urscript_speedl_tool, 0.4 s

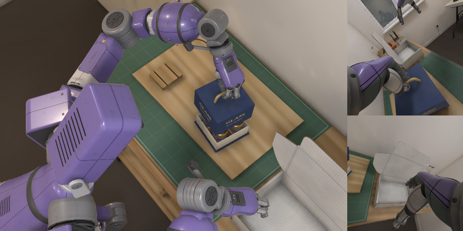R 123 1163 361, 0 100 0, 99 0 15, 96, tips 15 -12 123, 21 106 124, 4 106 125, -13 107 122. L 117 1228 735, 0 100 0, -52 0 86, 3, tips 15 -38 123, 24 -55 125, 6 -56 124, -11 -43 56. Base. Camera 1463, -3 88 47, 100 3 0

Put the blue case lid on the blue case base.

speedl(in_tool([0.000, 0.000, 0.000, 0.00, 0.00, 0.00]), a=5) # right
rq_move(0) # right
set_thumb([0.000, 0.000, 0.000]) # right
set_index([0.000, 0.000, 0.000]) # right
set_middle([0.000, 0.000, 0.000]) # right
set_ring([0.000, 0.000, 0.000]) # right
speedl(in_tool([0.004, -0.013, 0.033, 0.00, 0.01, 0.02]), a=5) # left
rq_move(255) # left
set_thumb([0.000, 0.000, 0.000]) # left
set_index([0.000, 0.000, 0.000]) # left
set_middle([0.000, 0.000, 0.000]) # left
set_ring([0.000, 0.000, 0.000]) # left
set_base([0.000, 0.000, 0.000])
